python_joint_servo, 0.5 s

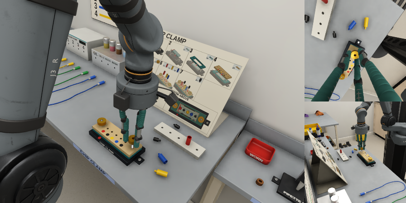R joints 99 -42 15 123 -13 49 -164, 194 -393 75, 0 1 -100, -100 -8 0, 27. Torso joints 695. Base. Camera -195 -233 502, 72 -39 -57, -40 -91 10
arm.servo_j([1.725, -0.738, 0.257, 2.153, -0.222, 0.862, -2.871])
arm.gripper.move(0.027)
torso.move(0.695)
base.move(0.000, 0.000, 0.000)

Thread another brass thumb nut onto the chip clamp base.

arm.servo_j([1.725, -0.743, 0.274, 2.177, -0.216, 0.808, -2.848])
arm.gripper.move(0.021)
